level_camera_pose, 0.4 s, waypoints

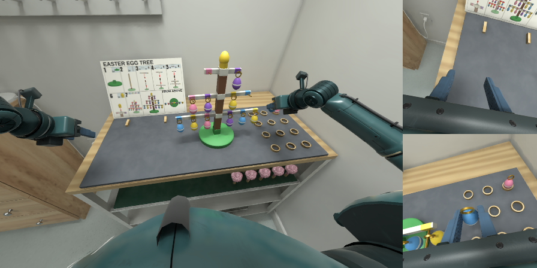R 318 327 512, -11 66 74, 99 1 14, 29. L -399 314 315, -8 82 56, 99 0 14, 56. Base. Camera 1340, 0 70 72, 100 0 0
R580582378489566574599501514029 L400579329492582556599500514056 B500500500

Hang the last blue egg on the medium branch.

R554567359487566574599500517000
